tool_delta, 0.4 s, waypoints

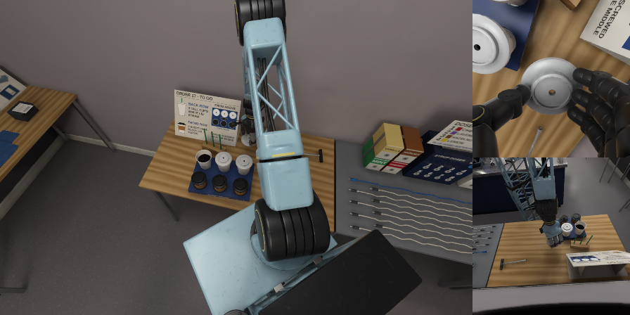R 76 977 759, -1 100 4, -16 -4 99, 55, tips 0 -40 176, 30 36 178, 0 38 179, -30 36 178. Base. Camera 1177, 0 84 54, 100 0 0

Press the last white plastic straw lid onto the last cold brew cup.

R660461473501500500497t500502500i500500500m500498500r500500500 B500500500
